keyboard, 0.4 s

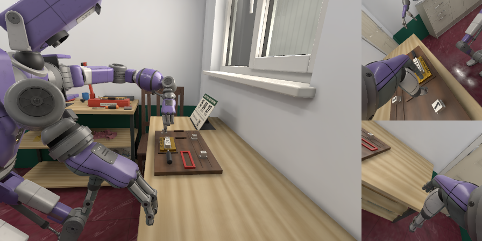R -105 264 298, 0 100 0, 100 0 6, 96, tips 15 -12 123, 21 106 124, 4 106 125, -13 107 122. L -61 300 884, 0 100 -2, -7 2 100, 14, tips 15 -26 124, 15 -68 126, 7 -43 74, -10 -40 66. Camera 372, 1 28 96, 100 -4 0

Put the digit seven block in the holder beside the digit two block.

L> a5 w28 e38 x1
